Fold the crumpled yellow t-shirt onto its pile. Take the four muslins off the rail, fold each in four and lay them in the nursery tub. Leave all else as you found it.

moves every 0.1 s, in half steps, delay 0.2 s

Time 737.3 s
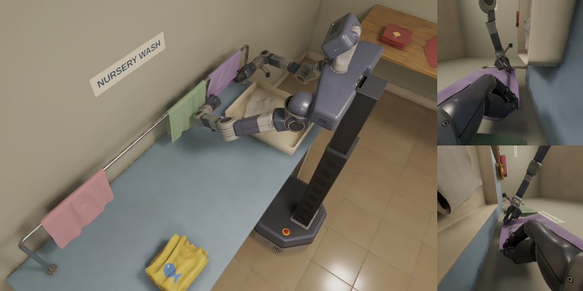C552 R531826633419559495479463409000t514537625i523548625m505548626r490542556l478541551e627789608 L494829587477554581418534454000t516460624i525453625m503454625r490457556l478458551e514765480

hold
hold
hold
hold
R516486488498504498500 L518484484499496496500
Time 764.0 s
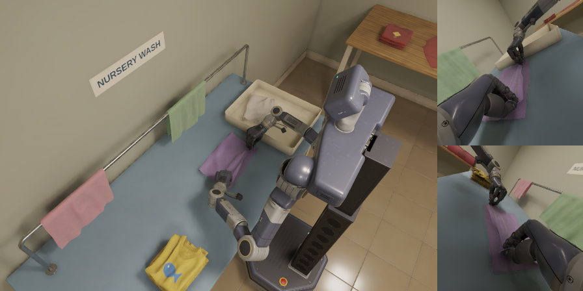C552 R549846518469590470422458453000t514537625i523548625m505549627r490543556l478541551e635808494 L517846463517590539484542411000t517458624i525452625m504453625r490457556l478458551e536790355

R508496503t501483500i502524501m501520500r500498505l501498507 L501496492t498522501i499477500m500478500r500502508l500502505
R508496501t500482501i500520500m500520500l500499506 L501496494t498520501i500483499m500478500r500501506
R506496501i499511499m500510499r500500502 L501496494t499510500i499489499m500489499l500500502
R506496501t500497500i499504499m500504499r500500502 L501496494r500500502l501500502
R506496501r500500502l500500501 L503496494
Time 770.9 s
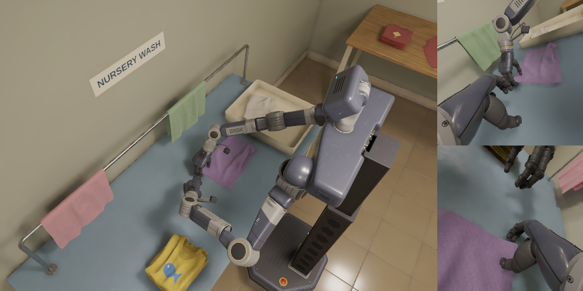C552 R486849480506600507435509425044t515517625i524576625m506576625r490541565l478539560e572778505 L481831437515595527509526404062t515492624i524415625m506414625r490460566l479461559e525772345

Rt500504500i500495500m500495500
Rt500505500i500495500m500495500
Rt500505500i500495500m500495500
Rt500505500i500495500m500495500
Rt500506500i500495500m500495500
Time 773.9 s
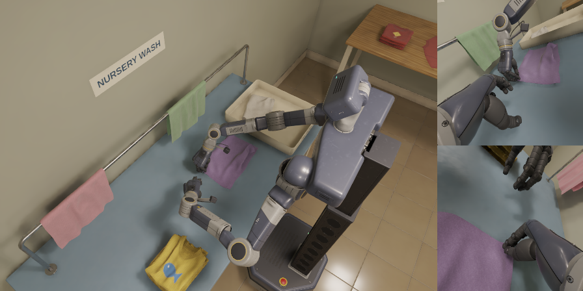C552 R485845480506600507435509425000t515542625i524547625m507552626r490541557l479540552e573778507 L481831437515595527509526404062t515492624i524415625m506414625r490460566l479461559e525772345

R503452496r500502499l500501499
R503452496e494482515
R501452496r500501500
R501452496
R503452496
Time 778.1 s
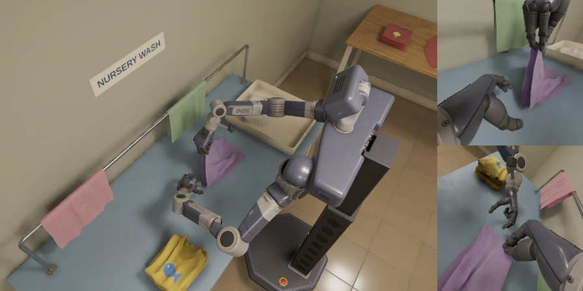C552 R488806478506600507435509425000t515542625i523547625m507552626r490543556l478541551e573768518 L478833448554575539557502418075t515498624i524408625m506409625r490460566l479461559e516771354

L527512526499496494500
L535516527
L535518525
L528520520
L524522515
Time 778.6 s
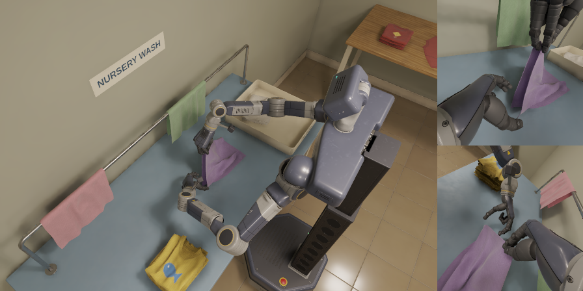C552 R488806478506600507435509425000t515542625i523547625m507552626r490543556l478541551e573768518 L485836455558571541561496421075t515498624i524408625m506409625r490460566l479461559e516773356

L520520513
L511512508
hold
hold
hold
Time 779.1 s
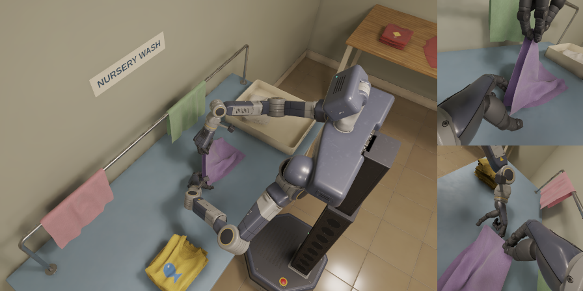C552 R488806478506600507435509425000t515542625i523547625m507552626r490543556l478541551e573768518 L489841458557571541561496421075t515498624i524408625m506409625r490460566l479461559e517776357

hold
Lt500495500i500504500m500505500
L504498501
Lt500495500i500505500m500505500
Lt500496500i500505500m500505500
Lt500496500i500505500m500505500
Lt500496500i500505500m500505500
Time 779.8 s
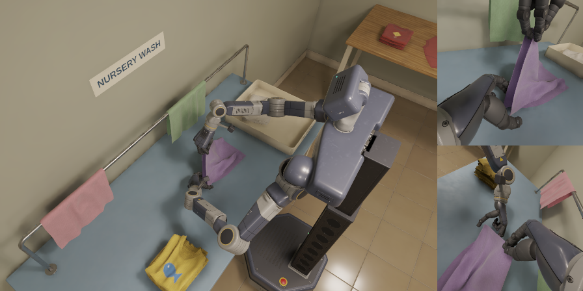C552 R488806478506600507435509425000t515542625i523547625m507552626r490543556l478541551e573768518 L489841458557571541561496421063t515493624i524414625m506415625r490460566l479461559e517776357

Lt500496500i500505500m500505500
Lt500496500i500505500m500505500
Lt500496500i500505500m500505500
Lt500496500i500505500m500505500
Lt500496500i500505500m500504500
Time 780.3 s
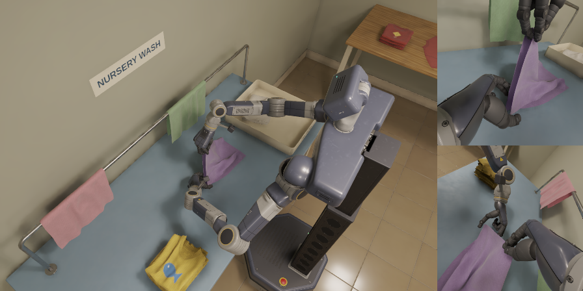C552 R488806478506600507435509425000t515542625i523547625m507552626r490543556l478541551e573768518 L489841458557571541561496421049t515487624i524422626m506423625r490460566l479461559e517776357

Lt500496500i500505500m500504500
Lt500496500i500505500m500504500
Lt500496500i500505500m500504500
Lt500495500i500505500m500504500
Lt500495500i500506500m500504500
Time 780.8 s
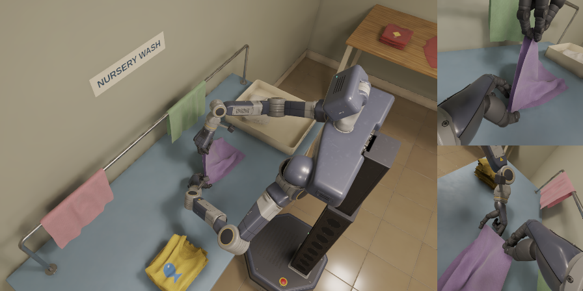C552 R488806478506600507435509425000t515542625i523547625m507552626r490543556l478541551e573768518 L489841458557571541561496421036t515481624i524430626m506430625r490460566l479461559e517776357

Lt500495500i500506500m500504500
Lt500495500i500506500m500504500
Lt500495500i500506500m500504500
Lt500495500i500506500m500504500
Lt500495500i500506500m500504500
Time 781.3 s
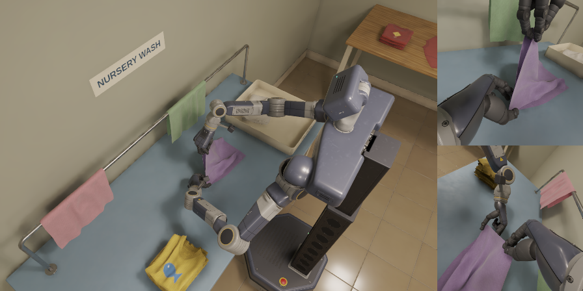C552 R488806478506600507435509425000t515542625i523547625m507552626r490543556l478541551e573768518 L489841458557571541561496421021t515473625i524439626m506436625r490460566l479461559e517776357

Lt500495500i500506500m500504501
Lt500495500i500506500m500504501
Lt500495500i500507499m500505500
Lt500495500i500507499m500506500
Lt500495500m500506500
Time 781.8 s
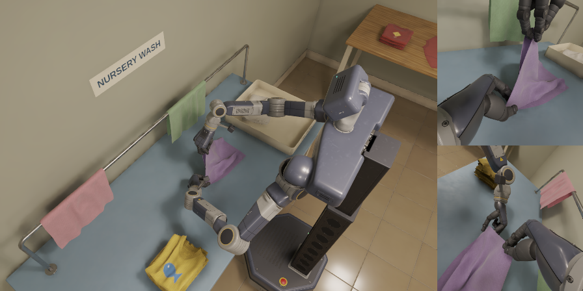C552 R488806478506600507435509425000t515542625i523547625m507552626r490543556l478541551e573768518 L489841458557571541561496421005t515466625i524449626m506443626r490460566l479461559e517776357

Lt500494500m500506500
Lt500497499m500507499
Lt500492498i498504499m500504498
Lt501485496i497506498m499507496r500500498l500500499
Lt502480494i497508497m499508495r500500497l501500497
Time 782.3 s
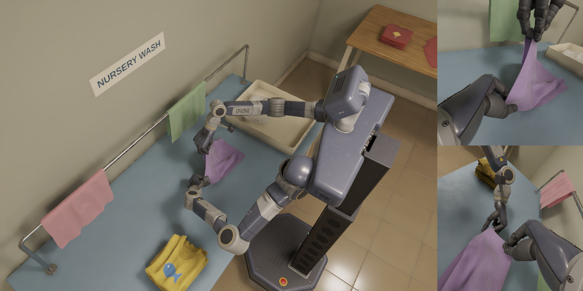C552 R488806478506600507435509425000t515542625i523547625m507552626r490543556l478541551e573768518 L489841458557571541561496421001t515466626i525451625m507449627r490460566l479461559e517776357

Lt502480493i497510496r500500497
Lr500500497l501499497
Lr500500497
L504498503r500500497l500500498
Lr500500497l500500498
Ll500500498
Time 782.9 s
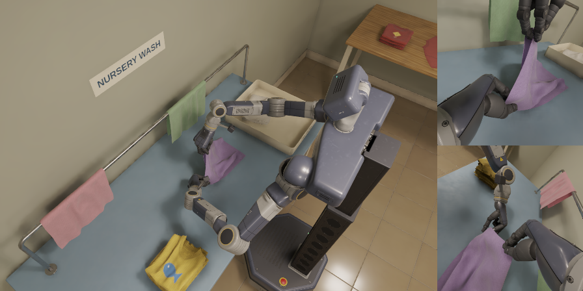C552 R488806478506600507435509425000t515542625i523547625m507552626r490543556l478541551e573768518 L489841458557571541561496421000t516464625i526450626m507449626r490460561l479460555e517776357

L504498501r500499497l500499498
Ll500499498
L504496503
Lr499499499l500499499
hold
Lr500498499
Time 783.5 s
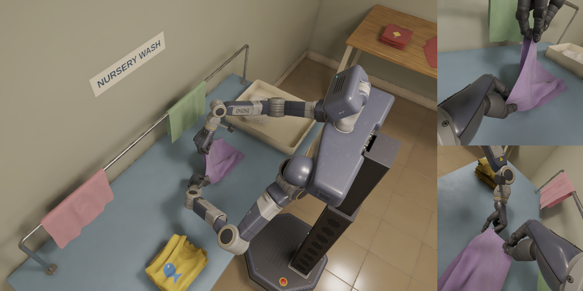C552 R488806478506600507435509425000t515542625i523547625m507552626r490543556l478541551e573768518 L490841458557571541561496421000t516464625i526450626m507449626r490458556l478458551e517776357

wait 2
Le510514503
Le522530505
Le529540508
Le533542513
Le534542517
Le533542521
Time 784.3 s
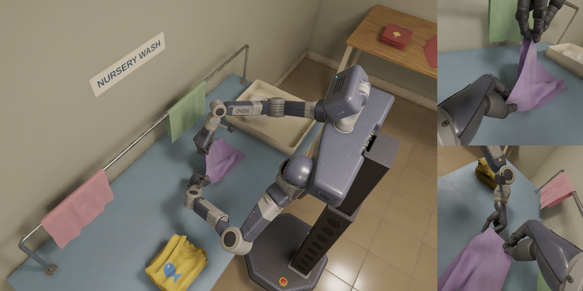C552 R488806478506600507435509425000t515542625i523547625m507552626r490543556l478541551e573768518 L490841458557571541561496421000t516464625i526450626m507449626r490457556l478458551e523784359

Le533540523
Le533538527
Le532536531
L504498501500500500500e530532532
Le528530534
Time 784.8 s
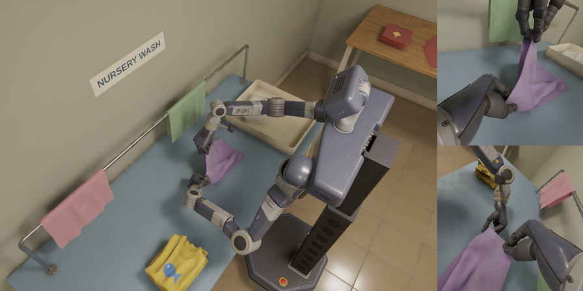C552 R488806478506600507435509425000t515542625i523547625m507552626r490543556l478541551e573768518 L490841458557571541561496421000t515464625i526450626m507449626r490457556l478458551e533795365

Le527528538
L502500500e523524540
Le521520537
Le519518537
Le517514537
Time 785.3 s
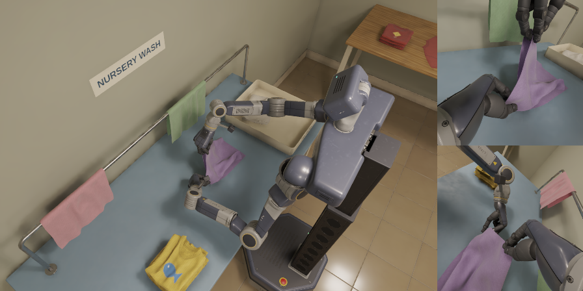C552 R488806478506600507435509425000t515542625i523547625m507552626r490543556l478541551e573768518 L490841458557570542562496421000t515464625i526450626m507449626r490457556l478458551e541802375

Le513512534
Le512510532
Le512510532
Le510508532
Le508506529
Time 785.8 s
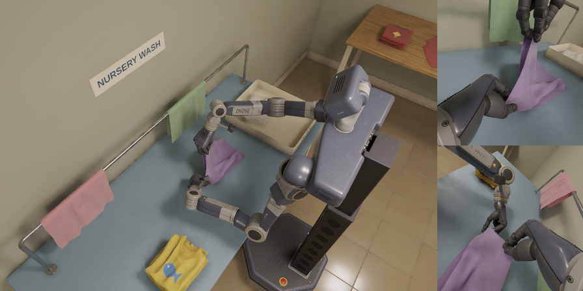C552 R488806478506600507435509425000t515542625i523547625m507552626r490543556l478541551e573768518 L490841458557571542562496421000t515464625i526450626m507449626r490457556l478458551e546806385

Le508504529
Le506502529
R513492510498506502500 L504484501499502506500
R528480528495516503500 L506458503495508520500
R541472538495522505500 L507438505492512527500
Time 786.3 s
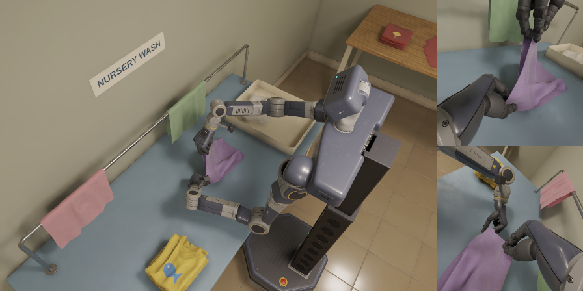C552 R489805478506600507435509425000t515542625i523547625m507552626r490543556l478541551e574769519 L490841458557571541561497421000t515464625i526451626m507449626r490457556l478458551e549807392

R545468539495524505500 L509434507492512529500
R542468534495524505500 L509434507492512529500
R538466530495524505500 L509436505494512529500
R535466523495524505500 L509436505496512526500
R536464519497522506500 L511436506497512520500
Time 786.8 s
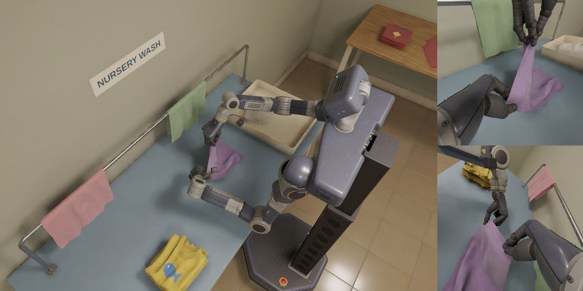C552 R499798488501600501420502440000t515542625i523547625m507552626r490543556l478541551e587775528 L490825460540586531552506415000t515464625i526450626m507449626r490457556l478458551e549807392

R534462517497520506500e530504518 L513436506500510518500
R534460515497520506500e526500518 L517436506501510518500
R535458513497520506500 L519436507501510518500
R535458509497520506500 L521436507502510516500
R533458507499520506500 L523436507500510516500e476492511
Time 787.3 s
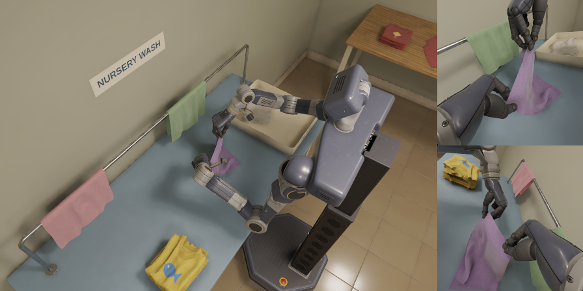C552 R508788493495600498409495458000t515543625i524548625m507552626r490543556l478541551e595777532 L493807461525593526541515410000t516464625i526450626m507449626r490457556l478458551e544806392

R533456507499520506500 L523436507500510518500
R535456507497520506500 L523438507501508518500
R535458509497520506500 L525438508502508516500
R535460507499520506500 L525438508502510516500
R535460507499522506500 L525440508504512515500
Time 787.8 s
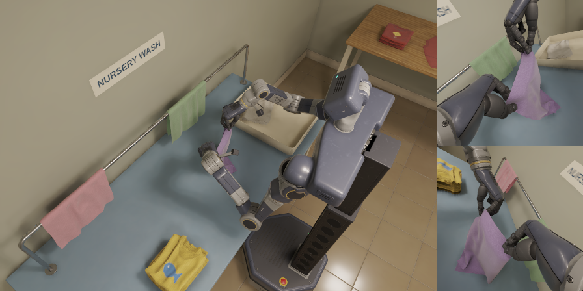C552 R516776495488599497403488477000t515543625i524548625m507552626r490543556l478541551e599777535 L498790464510596525531521407000t515464625i526450626m507449626r490457556l478458551e537803394

R537460507499522506500 L525440506504510515500
R537460507501520504500 L527440506504510515500
R537462507501520504500e500478516 L529442506504510515500
R537462509501520504500 L531442506504510515500
R539462507501520504500 L532440504504510515500
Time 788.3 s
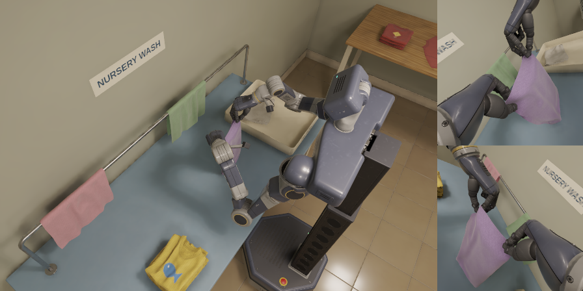C552 R526765497482598500402482497000t515543625i524548625m507552626r490543556l478541551e600774537 L505773466498596528518528406000t515464625i526449626m507449626r490457556l478458551e528798397

R540460505501520504500e494468517 L532442504504510515500
R540462505501522504500e500454528 L534442505504512515500
R539462507499522504500e506444531 L534442505504512513500e467466536
R531470506499516504500e505454523 L526456502505508511500e480476540
Re503478510 L514478500e493490521
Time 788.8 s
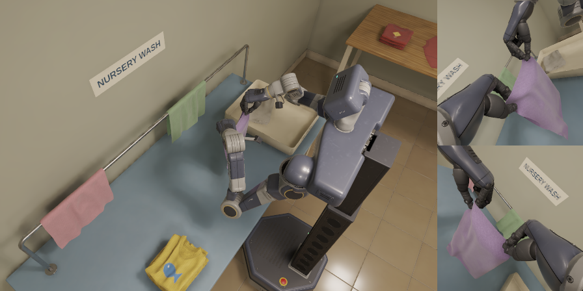C552 R536754499477597504404477516000t515543625i524548625m507552626r490543556l478541551e599763543 L513757468487594532504533406000t516463625i526448626m507449626r490457556l478458551e517788404

hold
hold
R502500500
hold
hold
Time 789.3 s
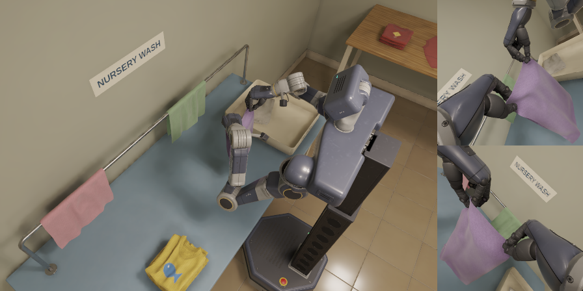C552 R538752500476597505405475521000t515543625i524548625m507552626r490543556l478541551e599760545 L516753469485593534501534406000t516463625i526448626m507449626r490457556l478458551e516787407

hold
hold
hold
hold
hold
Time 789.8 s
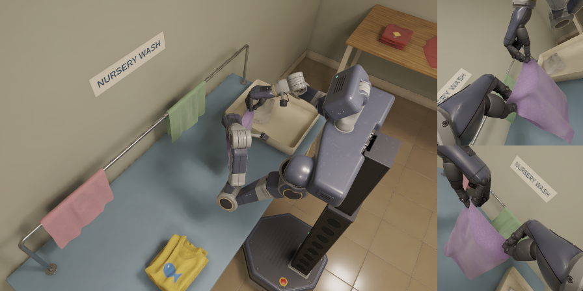C552 R539752500476597505405475521000t515543625i524548625m507552626r490543556l478541551e599760545 L516753469485593534501534406000t516463625i526448626m507449626r490457556l478458551e516787407

hold
hold
hold
hold
hold
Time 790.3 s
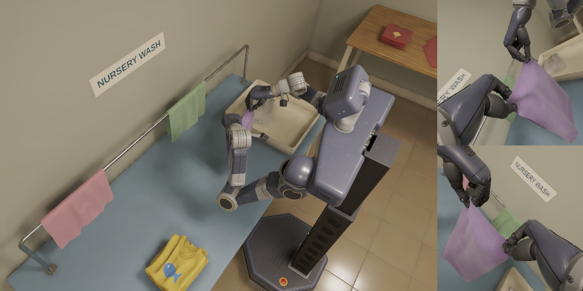C552 R539752500476597505405475521000t515543625i524548625m507552626r490543556l478541551e599760545 L516753469485593534501534406000t516463625i526448626m507449626r490457556l478458551e516787407

hold
hold
hold
hold
hold
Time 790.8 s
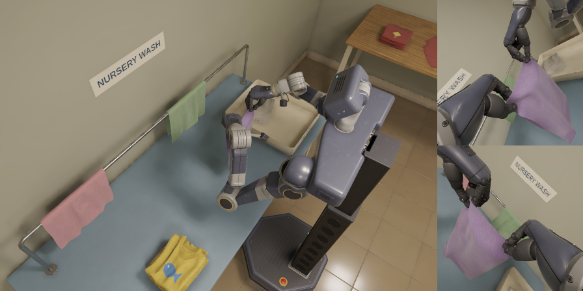C552 R539752500476597505405475521000t515543625i524548625m507552626r490543556l478541551e599760545 L516753469485593534501534406000t516463625i526448626m507449626r490457556l478458551e516787407

hold
hold
hold
hold
hold
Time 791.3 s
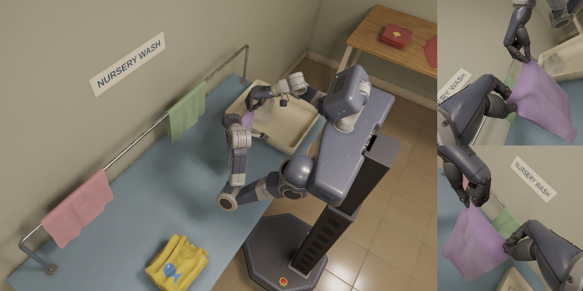C552 R539752500476597505405475521000t515543625i524548625m507552626r490543556l478541551e599760545 L516753469485593534501534406000t516463625i526448626m507449626r490457556l478458551e516787407

hold
hold
hold
hold
hold
R502488500502502502500e505480509
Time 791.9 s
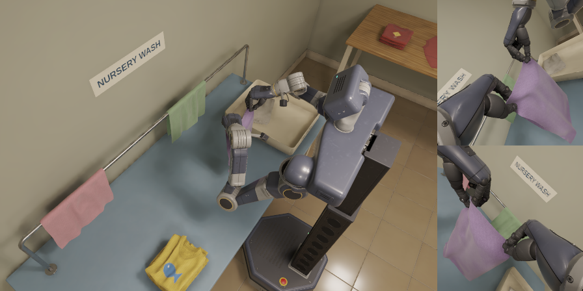C552 R539752500476597505405475521000t515543625i524548625m507552626r490543556l478541551e599760545 L516753469485593534501534406000t516463625i526448626m507449626r490457556l478458551e516787407

R502474500503502506500e513458520
R502470498503500508500e517454521
R502472498503500506500e514462518
R502482498501500504500e509476509
Re507492505
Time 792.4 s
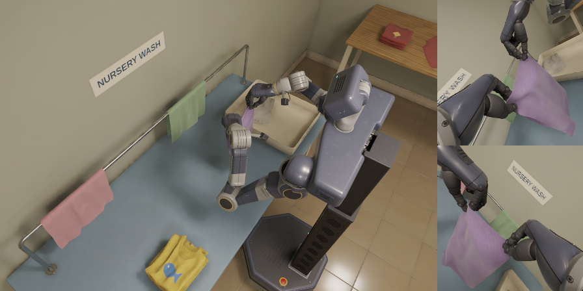C552 R538746499471596507407470521000t515543625i524548625m507552626r490543556l478541551e602751549 L516753469485593534501534406000t516463625i526448626m507449626r490457556l478458551e516787407

hold
hold
B500499500
B498495500
B495488500
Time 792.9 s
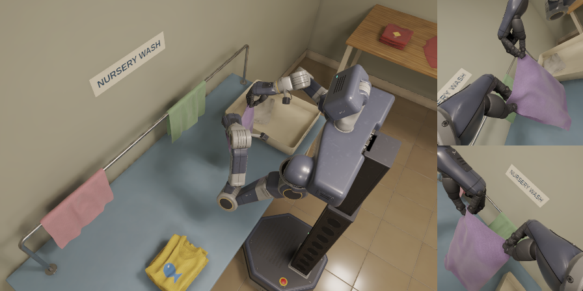C552 R538745499470595507407469521000t515543625i524548625m507552626r490543556l478541551e603750549 L516753469485593534501534406000t516463625i526448626m507449626r490457556l478458551e516787407

B491480500
B488472500
R511498508 B486464500
B483457500
B480452501
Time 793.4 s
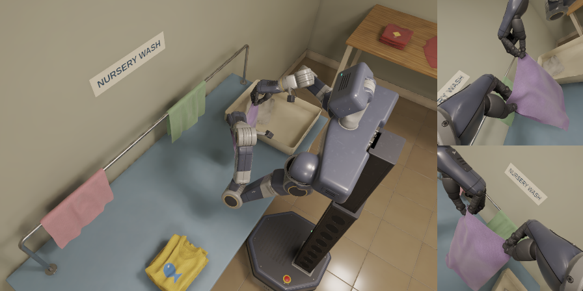C552 R547745505470595507407469521000t515543625i524548625m507552626r490543556l478541551e614750557 L525753474485593534501534406000t516463625i526448626m507449626r490457556l478458551e527787414

B478448501
B477444500
B476440500
B475438501
B474437501
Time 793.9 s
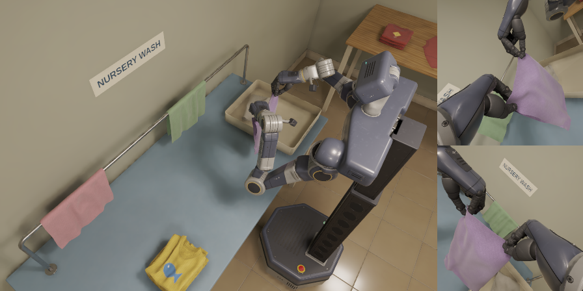C552 R574745522470595507407469521000t515543625i524548625m507552626r490543556l478541551e641750574 L551753491485593534501534406000t516463625i526448626m507449626r490457556l478458551e554787432

B474437500
B474438500
B475441500
B477444500
B479448501
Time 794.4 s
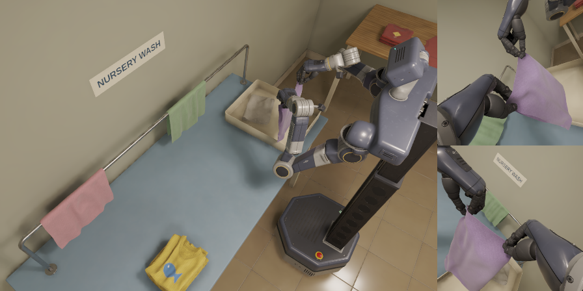C552 R606745543470595507407469521000t515543625i524548625m507552626r490543556l478541551e672750594 L583753512485593534501534406000t516463625i526448626m507449626r490457556l478458551e586787452

B481452501
B483458500
B485465500
B488473500
B492480500
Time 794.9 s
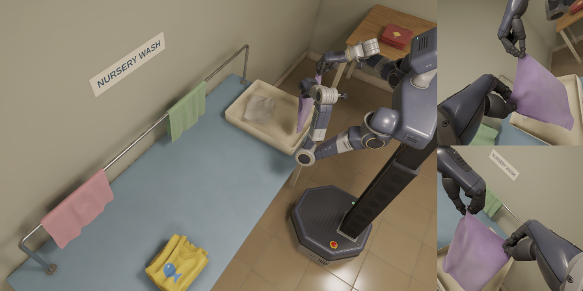C552 R630745559469595506407469521000t515543625i524548625m507552626r490543556l478541551e695750609 L607753528484593533501534406000t516463625i526448626m507449626r490457556l478458551e609787466

B495488500
hold
hold
hold
hold
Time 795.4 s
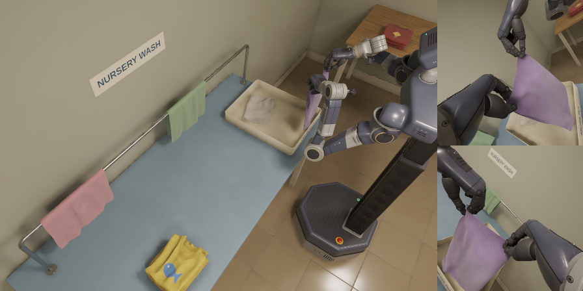C552 R637745563470595506407469521000t515543625i524548625m507552626r490543556l478541551e700750613 L614753532485593533501534406000t516463625i526448626m507449626r490457556l478458551e614787470

hold
hold
hold
hold
hold
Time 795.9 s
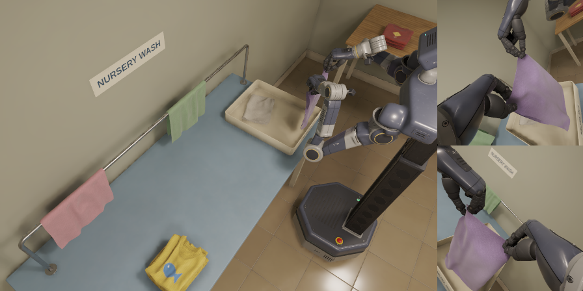C552 R636745562470595506407469521000t515543625i524548625m507552626r490543556l478541551e700750613 L614753532485593534501534406000t516463625i526448626m507449626r490457556l478458551e614787470

R502498498500500500500 L502500498
R502498498 L502498498
hold
hold
hold
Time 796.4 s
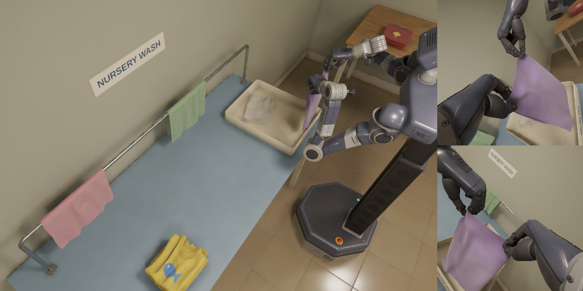C552 R636745562469595506407469521000t515543625i524548625m507552626r490543556l478541551e700750613 L614753532485593534501534406000t516463625i526448626m507449626r490457556l478458551e614786470

hold
hold
hold
hold
hold
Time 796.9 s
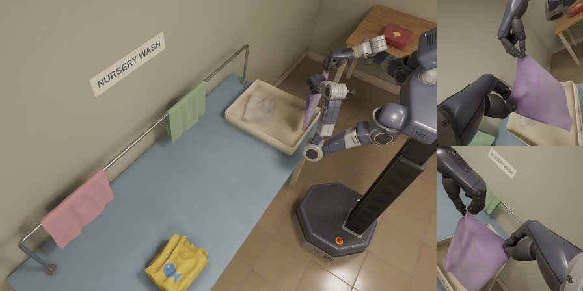C552 R636745562469595506407469521000t515543625i524548625m507552626r490543556l478541551e700750613 L614753532485593534501534406000t516463625i526448626m507449626r490457556l478458551e614786470

hold
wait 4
R502504500 L500506498
R503524505e533504511 L500526500
R505546509e551512511 L502546502
R507554511500500498500 L502554502498498500500
